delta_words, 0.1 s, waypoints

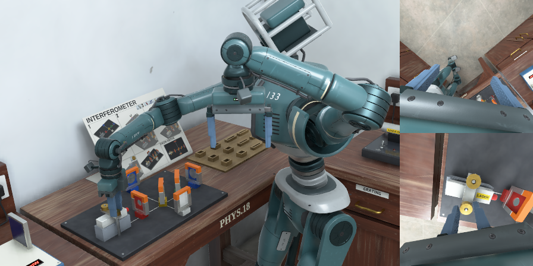R -318 866 1511, 0 100 0, 28 0 96, 30. L 58 495 1134, 0 100 -1, -99 0 14, 110. Base. Camera 1824, -2 38 92, 100 7 0

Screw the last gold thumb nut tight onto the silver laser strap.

R down 1 tipaway 0 open 13 L up 1 tipaway 0 B500500500
